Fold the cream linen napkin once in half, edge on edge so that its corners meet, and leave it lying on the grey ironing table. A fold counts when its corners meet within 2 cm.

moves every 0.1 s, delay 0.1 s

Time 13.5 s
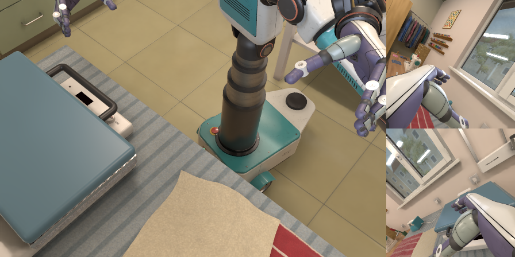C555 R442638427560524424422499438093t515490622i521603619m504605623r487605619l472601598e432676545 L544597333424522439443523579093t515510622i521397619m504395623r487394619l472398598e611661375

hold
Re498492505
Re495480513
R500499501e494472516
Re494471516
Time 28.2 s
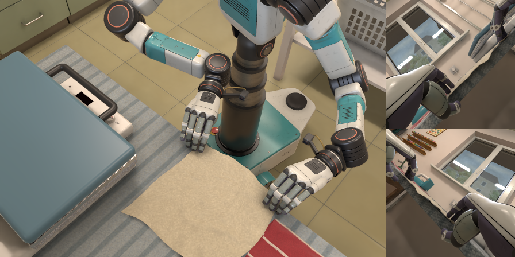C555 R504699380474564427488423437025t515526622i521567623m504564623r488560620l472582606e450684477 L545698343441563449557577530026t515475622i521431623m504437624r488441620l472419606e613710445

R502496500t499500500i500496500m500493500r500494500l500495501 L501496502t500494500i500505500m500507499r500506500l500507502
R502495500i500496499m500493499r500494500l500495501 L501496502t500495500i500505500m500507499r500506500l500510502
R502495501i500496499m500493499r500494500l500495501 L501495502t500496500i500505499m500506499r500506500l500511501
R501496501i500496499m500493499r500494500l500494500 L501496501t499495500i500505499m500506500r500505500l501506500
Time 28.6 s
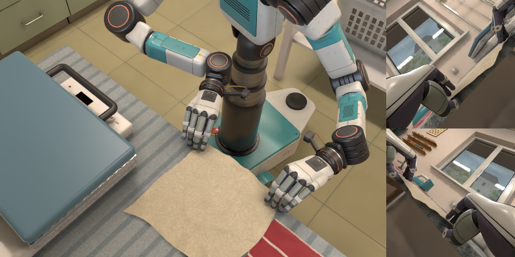C555 R505697380474564428489424437018t515527622i521562623m504558624r488554620l472576607e451683476 L545697344441563449557577530015t516469622i521436623m504443623r488448620l472425608e614710445

R500497500t500499500i500499500m500495500 L500497501t499495500m500505500
R500497500m500495500l500496500 L500497500t500495500i500501500m500505500l500502500
R500496500m500496500l500495500 L500495500t500495500m500504500l500505500
R500492500501500500500l500494500e497493497 L500491500500500499500t500499499
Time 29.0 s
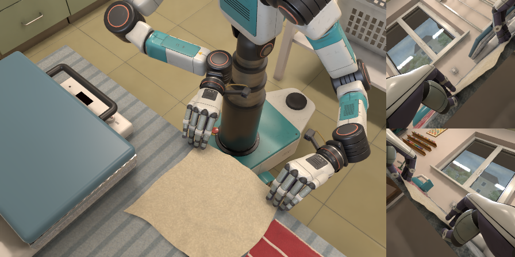C555 R505696380474564428488424437014t515526622i521560622m504550623r488548620l472570608e451683476 L545696344442563449557577530004t515465623i521441622m504451623r488452620l472432608e615709445

R499487499502500500500i500499500m500498500l500494500e496489495 L498487499501500498500i500503499l500505500
R497480496504500499500l500495500e496486493 L496480497502500497500i500504499l500505500
R496474494506500499500l500496500e495482492 L495475495503500495500l500505500
R495472494507500499500i500497500l501496500e495479491 L494472493503500494500i500498501l500506500
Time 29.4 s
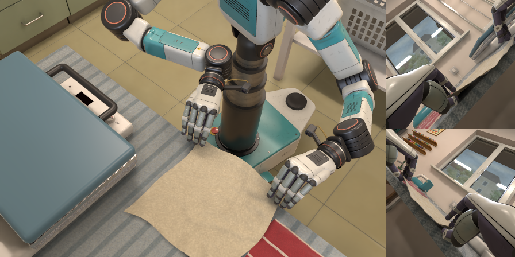C555 R504689379475568431488427433013t515526622i521559622m504547623r488548620l472563608e449676473 L544689343444567451560573532001t515464622i521443621m504453623r488452620l472438608e621704437

R494473493506500499500i500496499l501496500e495479491 L493473492503500494500l500506499
R496478493504499499500i500496499l500496500e497483493 L495478494502500496500i500499500l500506499
R498483496503499500500i500496499l500495499 L498483497501500498500i500504499
R499491499l500495499 L499491500i500503499l500501500
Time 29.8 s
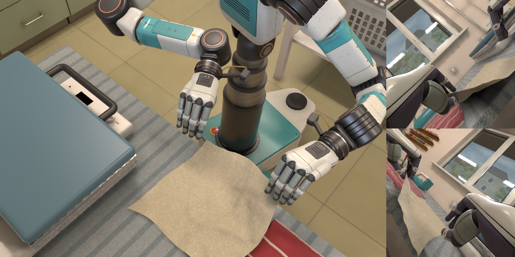C555 R502678376477573436487433427011t515526622i521555621m504547623r488548620l472558608e447669470 L542678340449573454565568535002t515464622i521442622m504452623r488452620l472446607e624699426

Ri500497499m500504500r500504500 Li500498501l500501500
R500500500t501513497m500502499 Li500499501l500504499
Rt503528491i499491497m501497497 Li500497501
R500500501t500508500i500508502m500511501r500508500l499508501 Li500501500
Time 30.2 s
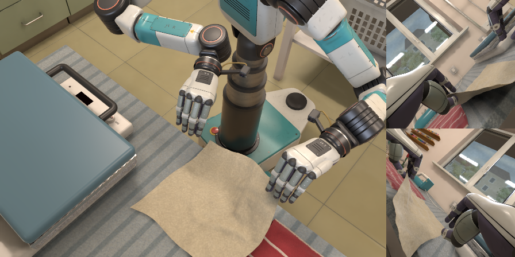C555 R502677376476574437488433427008t515528622i521552620m504549623r488550620l472554607e447668470 L542677340450573454565567535002t515464622i521442622m504452623r488452620l472447607e624698426

R503503504t499495502i500513503m500514501r500509500l500510501 Li500504499
R507507508t499487503i501515503m500519502r500512500l501509501 L500499500
R510510511t500487501i501513501m500511499r500512500l500511500 Li500504499
R512512512t500488500i500512500m500512499r500514500l500511500 Li500504499
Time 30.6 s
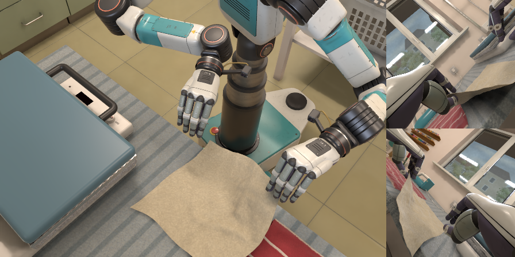C555 R504679378476574437487433427018t515532622i521564623m504564623r488562620l473564608e448671470 L542677340449573454565567535000t515464622i521446621m504452623r488452620l472451606e624698425

R512514512t500488500i500512500m500511500r500509500l500513499 Li500504499
R512515511t500490500i500510499m500511500r500510500l500512499e508517502 Li500504499
R511516509t500493500r500508499e511525506 Lt501492498m501502499
R509517507e512529509 Lt503477490i499509496m501507496
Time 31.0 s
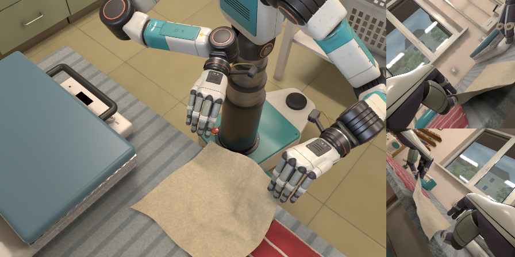C555 R509686383476574437487433427044t515519622i521578623m504577623r488575620l472579607e452679472 L542677340450573454565567535000t515464622i521450620m504452623r488452620l472451606e624698425

R506518503m500501500e512527511 Lt505465481i498516492m501511494
R503518500r500501500 Lt506463477i498520490m501511493
R500514498 Lt505464478i498520490m501510494
R498511497 Lt505464477
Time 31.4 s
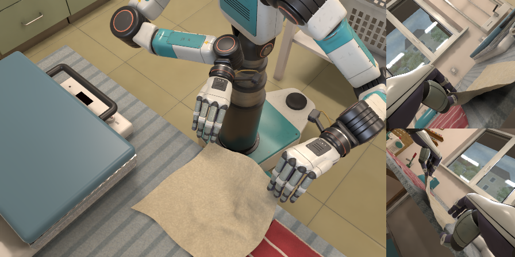C555 R511694384476574437487433427048t515516622i521579623m504579623r488580619l472581607e455688475 L542677340449573454565567535000t516461621i522448620m505455622r488452620l472451606e624698425

R497510494 Li498521489
R496510493 Lt505464477
R496508495
R497506498
